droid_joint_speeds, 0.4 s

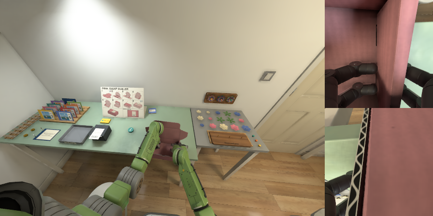R joints -22 -14 23 91 140 74 100, 549 -91 25, 66 -6 -74, 9 100 0, 8, tips 18 -13 126, 18 11 127, -18 9 127, -18 -13 126. L joints -15 14 24 58 130 117 59, 560 117 0, 7 18 -98, 9 98 19, 6, tips 18 13 127, 18 -10 124, -18 -9 126, -18 12 129. Torso joints 734. Base. Camera 110 5 790, 76 5 -65, 6 -100 0

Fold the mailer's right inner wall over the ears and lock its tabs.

[-0.05, -0.02, -0.14, -0.02, -0.08, -0.37, 0.33, 0.91, 0.001, -0.007, 0.004, 0.000, -0.002, -0.005, 0.000, 0.011, 0.005, 0.000, -0.010, 0.004, 0.00, 0.00, 0.00, 0.00, 0.00, 0.00, 0.00, 1.00, 0.000, 0.000, 0.000, 0.000, 0.000, 0.000, 0.000, 0.000, 0.000, 0.000, 0.000, 0.000, -0.001, 0.000, 0.000, 0.000]
